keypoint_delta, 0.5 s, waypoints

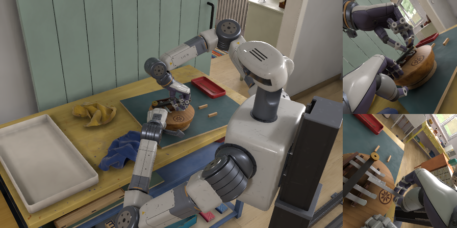R 67 809 1250, 8 99 -14, 91 -1 42, 7, tips 15 35 124, 24 57 125, 6 57 125, -10 42 58, -21 41 53. L -2 870 1212, 7 81 59, -10 59 -80, 30, tips 15 -24 124, 21 -69 125, 4 -70 126, -12 -70 122, -27 -72 109. Base. Camera 1748, 2 56 83, 100 -4 0

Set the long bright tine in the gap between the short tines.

R493508499505500503492500497t501506499i499497499m500497499r500500500l500499501 L499506503501500498500507492t500500500i500500501m501507499r500500500l500500500 B500500500
